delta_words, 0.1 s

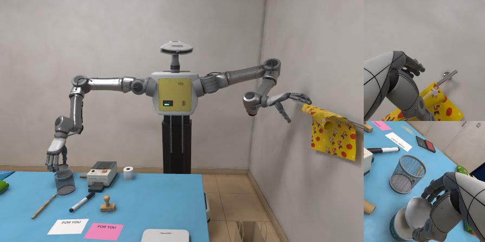R -651 549 1006, -1 100 -1, -4 -1 -100, 69, tips 12 9 134, 25 93 135, 6 94 135, -11 88 131. L 552 240 963, 69 58 -43, -49 82 31, 104, tips 9 10 133, 25 -112 135, 6 -113 135, -11 -113 131. Camera 635, 0 28 96, 100 0 0

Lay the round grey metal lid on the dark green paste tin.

R right 5 down 2 away 11 tipaway 0 close 15t501519499i499489500m500493500r500500500 L right 0t500499500i500500501m500500500r500501500
